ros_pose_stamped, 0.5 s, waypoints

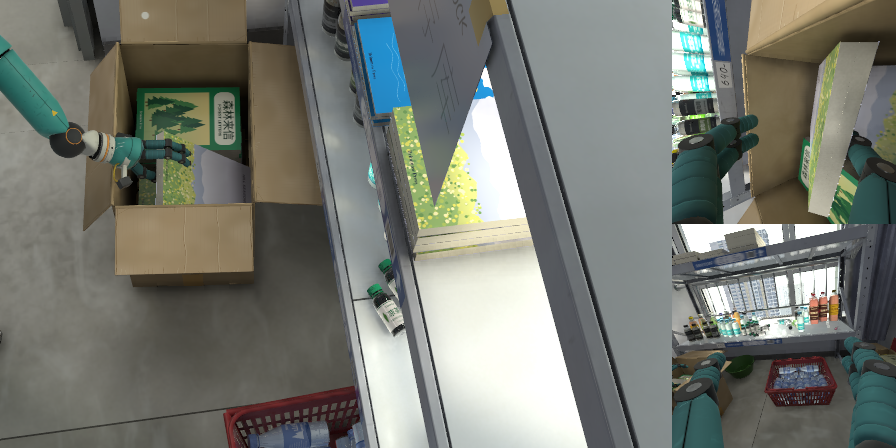R 331 -387 768, 91 41 -7, 40 -91 -8, 126, tips 0 -75 146, 12 74 147, -12 74 147. L 483 434 434, 85 19 -49, -48 -10 -87, 91, tips 0 72 144, 12 -36 147, -12 -36 147. Base. Camera 823 -595 2372, 1 44 -90, 99 14 8
right_pose: {position: {x: 0.3308, y: -0.3867, z: 0.7676}, orientation: {x: -0.721, y: -0.123, z: -0.661, w: 0.171}}
right_gripper: {position: 0.1261}
right_thumb: {thumb_x: 0.0000, thumb_y: -0.0749, thumb_z: 0.1456}
right_index: {index_x: 0.0115, index_y: 0.0737, index_z: 0.1467}
right_middle: {middle_x: -0.0115, middle_y: 0.0737, middle_z: 0.1467}
left_pose: {position: {x: 0.4829, y: 0.4338, z: 0.4340}, orientation: {x: -0.671, y: 0.543, z: -0.315, w: 0.394}}
left_gripper: {position: 0.0912}
left_thumb: {thumb_x: 0.0000, thumb_y: 0.0722, thumb_z: 0.1443}
left_index: {index_x: 0.0115, index_y: -0.0362, index_z: 0.1470}
left_middle: {middle_x: -0.0115, middle_y: -0.0359, middle_z: 0.1469}
base: {forward: 0.0000, left: 0.0000, turn_left: 0.000}

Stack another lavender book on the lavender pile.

left_pose: {position: {x: 0.4911, y: 0.4362, z: 0.4226}, orientation: {x: -0.696, y: 0.568, z: -0.271, w: 0.347}}
left_gripper: {position: 0.0301}
left_thumb: {thumb_x: 0.0000, thumb_y: 0.0291, thumb_z: 0.1454}
left_index: {index_x: 0.0115, index_y: -0.0152, index_z: 0.1425}
left_middle: {middle_x: -0.0115, middle_y: -0.0143, middle_z: 0.1424}
base: {forward: 0.0001, left: 0.0000, turn_left: 0.000}
